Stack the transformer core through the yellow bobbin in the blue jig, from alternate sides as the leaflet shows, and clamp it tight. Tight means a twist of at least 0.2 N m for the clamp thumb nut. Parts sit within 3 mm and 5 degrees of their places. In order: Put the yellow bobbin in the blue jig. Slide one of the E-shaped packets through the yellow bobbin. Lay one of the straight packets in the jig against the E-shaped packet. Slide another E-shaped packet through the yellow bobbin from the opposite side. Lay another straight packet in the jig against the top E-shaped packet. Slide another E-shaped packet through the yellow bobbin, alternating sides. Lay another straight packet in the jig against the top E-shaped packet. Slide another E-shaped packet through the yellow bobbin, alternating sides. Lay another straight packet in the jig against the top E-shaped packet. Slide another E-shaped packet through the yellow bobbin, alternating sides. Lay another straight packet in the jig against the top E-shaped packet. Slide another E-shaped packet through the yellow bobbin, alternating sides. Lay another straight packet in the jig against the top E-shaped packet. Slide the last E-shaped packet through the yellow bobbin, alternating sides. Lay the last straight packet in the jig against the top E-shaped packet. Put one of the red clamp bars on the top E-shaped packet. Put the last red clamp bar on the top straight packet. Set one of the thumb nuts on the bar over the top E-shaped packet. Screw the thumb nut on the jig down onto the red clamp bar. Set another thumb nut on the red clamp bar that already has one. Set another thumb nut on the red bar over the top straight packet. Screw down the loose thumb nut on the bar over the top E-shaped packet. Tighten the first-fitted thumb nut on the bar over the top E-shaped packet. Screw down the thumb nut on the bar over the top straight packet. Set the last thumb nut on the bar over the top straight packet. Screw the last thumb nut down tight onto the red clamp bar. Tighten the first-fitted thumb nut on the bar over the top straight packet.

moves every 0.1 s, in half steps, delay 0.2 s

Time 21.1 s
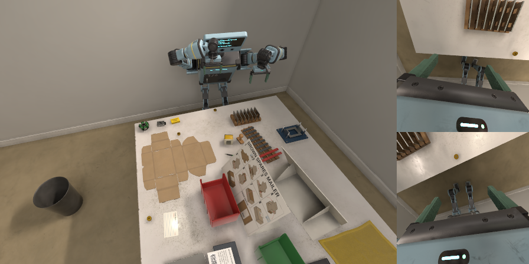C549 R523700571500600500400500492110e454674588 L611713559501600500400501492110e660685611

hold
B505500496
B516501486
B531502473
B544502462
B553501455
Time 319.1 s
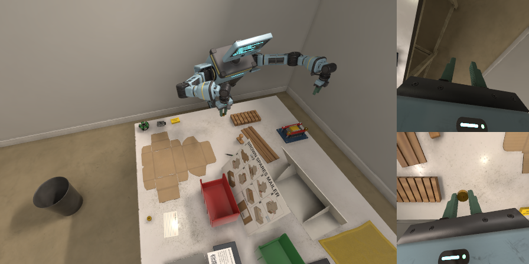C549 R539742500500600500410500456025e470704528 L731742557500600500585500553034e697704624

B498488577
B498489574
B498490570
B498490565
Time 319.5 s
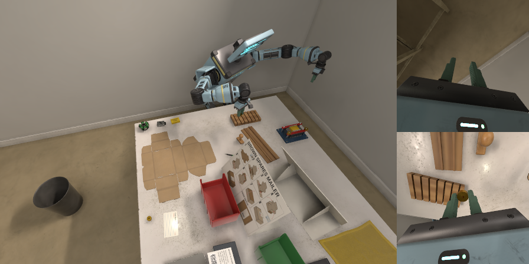C549 R570742498500600500423500436025e496704509 L742742600500600500569500572034e693704656

B498490560
B498492553
B499493546
B499494539
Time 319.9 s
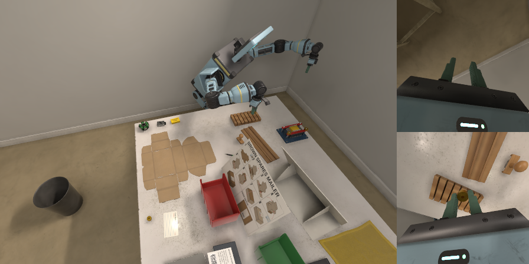C549 R598742504500600500440500420025e520704499 L743742641500600500551500586034e684704683

B499495532
B499496525
B499498516
B500499508
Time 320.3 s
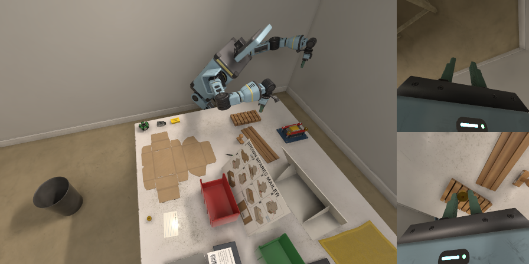C549 R611742509500600500449500414025e537704495 L740742661500600500541500591034e676704698

hold
hold
hold
hold
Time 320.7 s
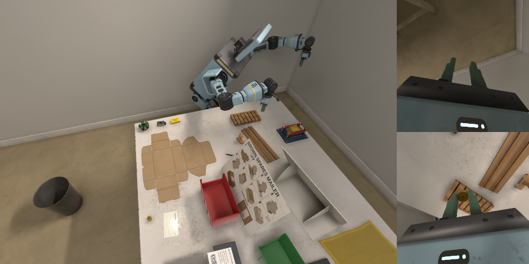C549 R614742510500600500451500413025e541704494 L740742665500600500539500592034e674704701

hold
hold
R510502493
R527502483502502502500
R550506469
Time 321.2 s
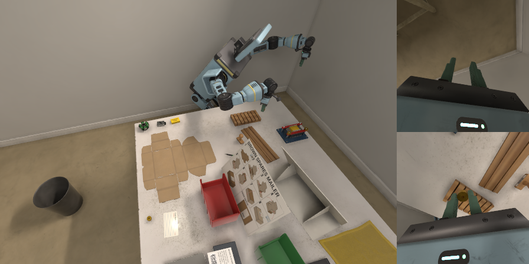C549 R614742509500600500451500413025e541704494 L740742665500600500539500592034e674704701

R571510454502504502500
R587512443500506502500
R595514437500506500500e591492529
R593516439498508498500e588494535
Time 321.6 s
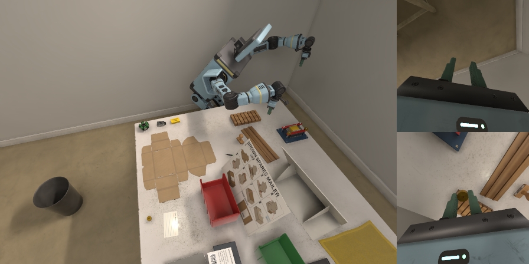C549 R626743501498600502449501414025e550704495 L740742665500600500539500592034e674704701

R587516441496508496500
R571520452496506498500
R552520467496504498500
R529516482
